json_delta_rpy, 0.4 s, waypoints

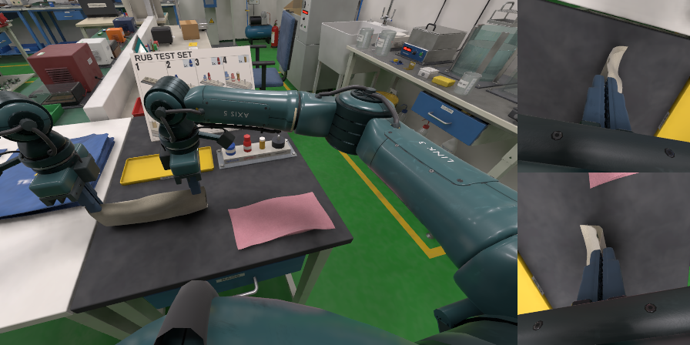R 465 36 915, 1 1 -100, -100 -1 -1, 2. L 468 246 915, 1 0 -100, 100 0 1, 2. Base. Camera 109 -21 1280, 70 -18 -69, -25 -97 0

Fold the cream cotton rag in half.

{"right": {"position": {"x": -77.0, "y": 0.0, "z": -61.6}, "rotation": {"roll": 0.1, "pitch": 0.6, "yaw": -0.6}, "grip": 0.01}, "left": {"position": {"x": -76.2, "y": 0.6, "z": -60.6}, "rotation": {"roll": -0.1, "pitch": 0.2, "yaw": -0.2}, "grip": 0.04}, "base": {"forward": 0.1, "left": 0.0, "turn_left": 0.0}}
